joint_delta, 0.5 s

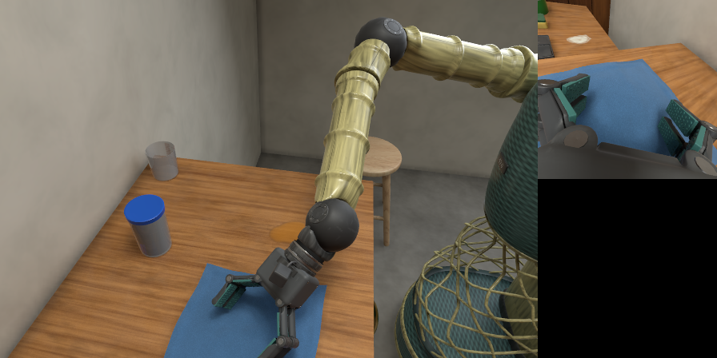R joints 108 -15 72 77 58 37 72, 726 554 924, 53 63 -57, 76 -65 0, 112. Torso joints 496. Camera 613 841 1516, 16 -74 -65, -98 -20 -1

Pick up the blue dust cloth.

R495499497499494499504500
